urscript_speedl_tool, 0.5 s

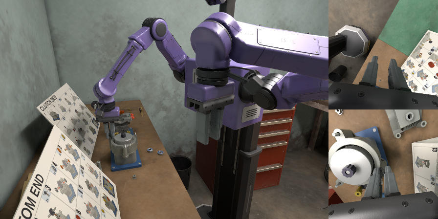R -243 411 808, 0 100 0, -99 0 -15, 12. L 98 216 418, 0 100 0, -82 0 -57, 26. Base. Camera 534, 0 34 94, 100 1 0

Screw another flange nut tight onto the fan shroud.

speedl(in_tool([-0.002, 0.000, -0.010, 0.01, 0.00, -0.02]), a=5) # right
rq_move(183) # right
speedl(in_tool([0.000, 0.000, 0.000, 0.00, 0.00, 0.00]), a=5) # left
rq_move(186) # left
set_base([0.000, 0.000, 0.000])
